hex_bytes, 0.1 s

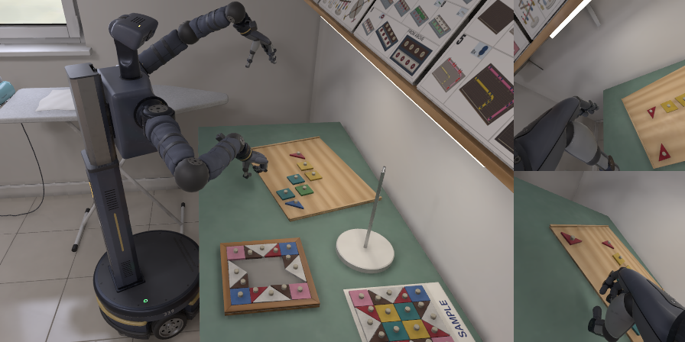R 9 876 1276, 3 100 2, 73 -4 68, 13, tips 18 27 107, 17 67 108, 7 44 74, -10 40 66, -21 39 60. L 29 522 1547, 0 100 0, -87 0 -49, 96, tips 15 12 123, 21 -106 124, 4 -106 125, -13 -107 122, -28 -104 102. Base. Camera 1740, 1 56 83, 100 -2 0

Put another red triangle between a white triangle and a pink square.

8CB8CB80E7F7800817DC5800800800800800800800800800800800800800800800800800800800800800000800800800800800800800800800800800800800800800800800800
